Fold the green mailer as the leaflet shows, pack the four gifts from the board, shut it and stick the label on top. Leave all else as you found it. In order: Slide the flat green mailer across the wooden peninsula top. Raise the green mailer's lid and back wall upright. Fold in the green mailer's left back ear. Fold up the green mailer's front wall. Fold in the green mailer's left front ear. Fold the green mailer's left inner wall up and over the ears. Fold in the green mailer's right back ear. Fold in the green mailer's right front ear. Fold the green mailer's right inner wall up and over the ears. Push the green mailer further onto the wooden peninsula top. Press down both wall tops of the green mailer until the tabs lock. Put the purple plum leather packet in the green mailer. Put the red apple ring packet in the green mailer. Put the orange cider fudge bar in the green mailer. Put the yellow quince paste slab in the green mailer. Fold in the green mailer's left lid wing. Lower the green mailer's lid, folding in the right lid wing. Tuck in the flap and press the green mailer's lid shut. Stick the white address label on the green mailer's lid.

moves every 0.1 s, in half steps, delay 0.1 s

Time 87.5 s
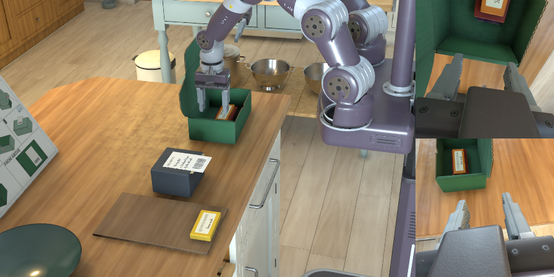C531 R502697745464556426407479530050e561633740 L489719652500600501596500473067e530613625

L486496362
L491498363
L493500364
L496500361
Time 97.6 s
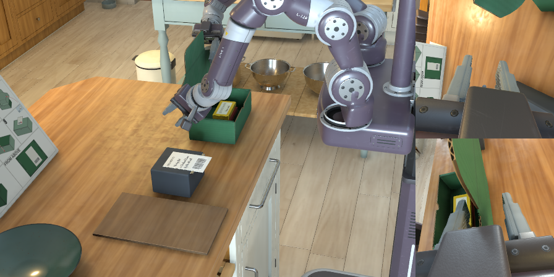C531 R480699705477551417404502528050e543634722 L458709631449565556569570483037e525612596

R503498497500500500461 L469484543539540434497
L493494561531530422500
L512498576525520415500
L521498586524516413500
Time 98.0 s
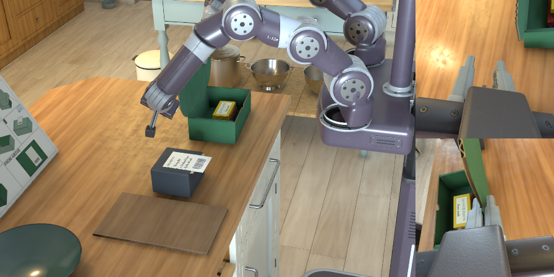C531 R480699705477551417404503528007e544634722 L451706639494559581589540478030e507626593

L519498572521512429500
L512498540511506461500
hold
hold
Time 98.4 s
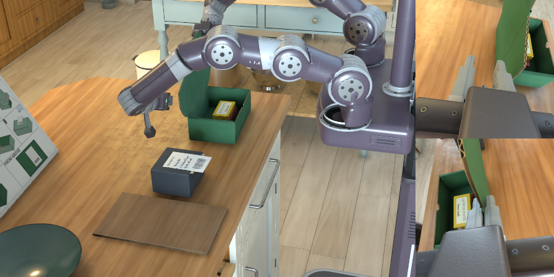C531 R480699705477551417404503528007e544633722 L453706652526544586596497472030e498645598

L504496501502500501500
hold
hold
hold
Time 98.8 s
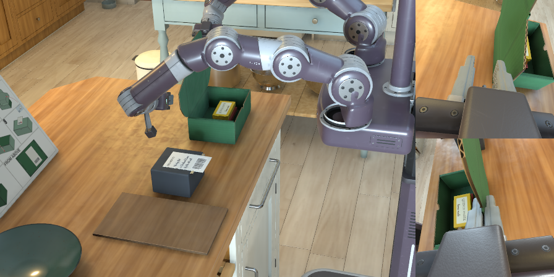C531 R480699704477551417404502528007e544634722 L454706652526543587596497472030e498645598

L502498501
R503498503 L503498503
hold
hold
hold
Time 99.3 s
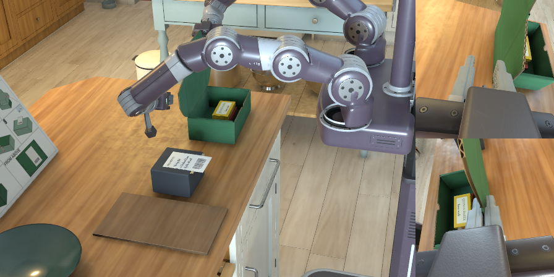C531 R480699705477551417404503528007e544634722 L454706653526542587596497472030e498645599

L530498504
L554498507500500500510
L565496508
L562496511500500500516
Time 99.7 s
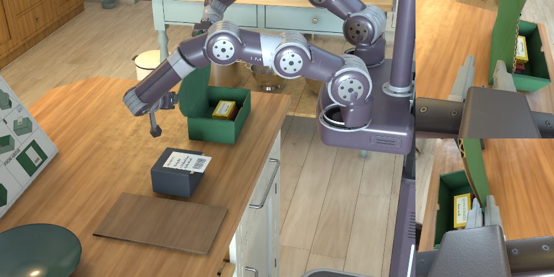C531 R480699705477551417404503528007e544634722 L459706653526542587596497473040e500640599

L557496529
L553498547500502500506
L539498555
L526500559500500500494
